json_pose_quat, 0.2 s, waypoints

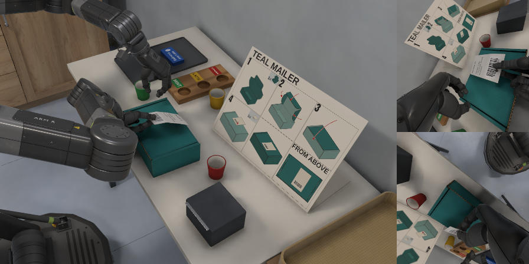R 461 -40 132, 97 12 -21, -20 -3 -98, 0, tips 15 39 124, 24 48 125, 7 52 125, -10 42 56, -22 42 51. L 502 75 142, -14 7 -99, -87 46 16, 18, tips 15 -31 124, 24 -64 126, 7 -63 125, -10 -40 66, -21 -39 60. Base. Camera 266 -939 974, 25 67 -70, 94 -34 1
{"right": {"position": [0.461, -0.040, 0.132], "rotation": [0.473, -0.583, 0.513, -0.416], "gripper": 0.000, "thumb": [0.015, 0.039, 0.124], "index": [0.024, 0.048, 0.125], "middle": [0.007, 0.052, 0.125], "ring": [-0.010, 0.042, 0.056], "little": [-0.022, 0.042, 0.051]}, "left": {"position": [0.502, 0.075, 0.142], "rotation": [0.043, 0.516, -0.853, -0.068], "gripper": 0.018, "thumb": [0.015, -0.031, 0.124], "index": [0.024, -0.064, 0.126], "middle": [0.007, -0.063, 0.125], "ring": [-0.010, -0.040, 0.066], "little": [-0.021, -0.039, 0.060]}, "base": [0.000, 0.000, 0.000]}

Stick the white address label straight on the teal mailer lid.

{"right": {"position": [0.457, -0.044, 0.125], "rotation": [0.460, -0.601, 0.520, -0.396], "thumb": [0.018, 0.053, 0.119], "index": [0.023, 0.046, 0.124], "middle": [0.006, 0.048, 0.123], "ring": [-0.010, 0.043, 0.056]}, "left": {"position": [0.502, 0.074, 0.141], "rotation": [0.042, 0.516, -0.853, -0.068], "thumb": [0.015, -0.030, 0.124], "index": [0.024, -0.063, 0.126], "middle": [0.007, -0.062, 0.125], "ring": [-0.010, -0.041, 0.066]}}
